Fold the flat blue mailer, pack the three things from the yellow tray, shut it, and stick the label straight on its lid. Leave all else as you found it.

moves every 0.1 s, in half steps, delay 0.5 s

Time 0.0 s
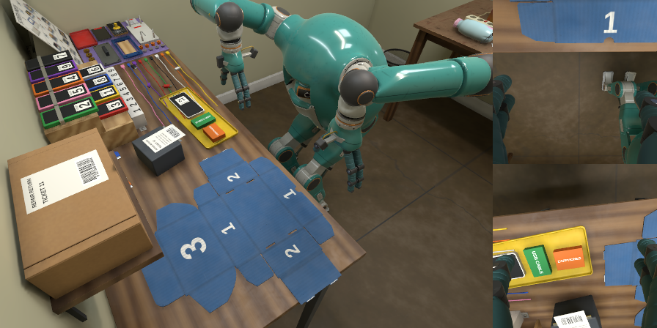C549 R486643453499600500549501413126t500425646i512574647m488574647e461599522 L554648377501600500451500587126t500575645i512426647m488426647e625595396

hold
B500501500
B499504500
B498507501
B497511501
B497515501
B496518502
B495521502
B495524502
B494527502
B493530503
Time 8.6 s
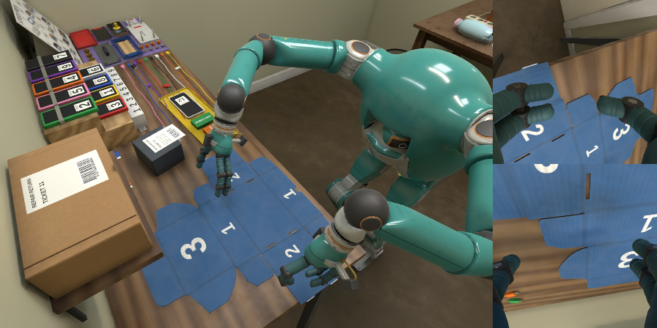C549 R470666384470590468554488417120t500431646i512568646m488568646e508620475 L522663308460590481415456472041t500530630i512472631m488472631e615642313

R503500500
hold
R500508500 L500508500
R499540502 L501544496
R500570503 L504580493
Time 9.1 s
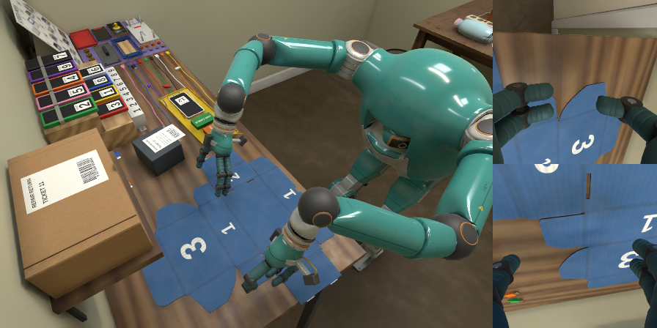C549 R470666384470590468554488417120t500431646i512568646m488568646e508620475 L504666307458587473427450453040t500529630i512472631m488472631e599641323

R500568503 L505576494
R505546504e498510506 L504548501
R511522506e500498510 L511522506
R518512512e499500514 L517506511
R529510518 L527502517
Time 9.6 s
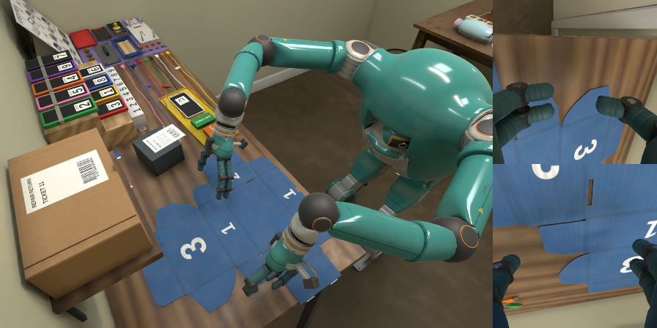C549 R470671384470590468554488417120t500431646i512568646m488568646e508621475 L505672307458587473427450453039t500529629i512472631m488472631e600643322

R537510525 L536502522i500499500m500499500
R541510528 L541502526
R541508526 L538500523i500498499m500498499
R526502516 L521494512
R509490505499502494500t500502501 L505482504
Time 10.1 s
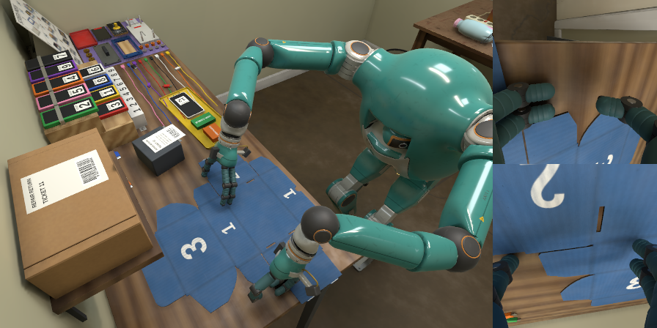C549 R473679386469590468554489417121t500430645i512568646m488568646e507624477 L508681308458587473427450453039t500529629i512473631m488473631e604650320

R508470496502502491500 L500456503
R516454490506500489500 L510438510m500500501
R532466480514498486500 L527454537i500501500
R544492469524498481500t500499499 L545482565
R549506462526498477500e514488413 L554502580i500501501m500501500
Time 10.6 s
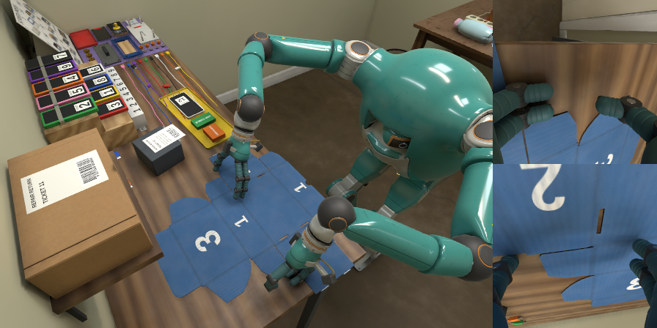C549 R481678391469590468554489417121t500430645i512568646m488568646e507623484 L516681313458587473427450453040t500529629i512472630m488472630e611652316

R550508464526498477500e518494411 L555504581
R547508468525500479500e520502418 L555504584e509504495
R537516473521500481500 L555504584e508486494
R526522480514498486500 L557502585e506466492
R519534487509498492500 L557504585e499452494
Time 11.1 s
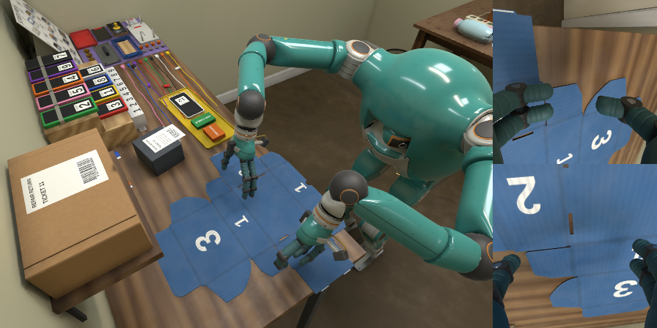C549 R489672386482596480554493416120t500431646i512568646m488568646e508620475 L523671323458587473427450454040t500529629i512472630m488472631e612648315

R509538495505500497500 L557504585e493442499
R503538500 L555504584e486440504
R500524500 L555504584e474450513
Rt500501501 L551510583e464450522
Rt500502501 L537522574499500502500e456460529
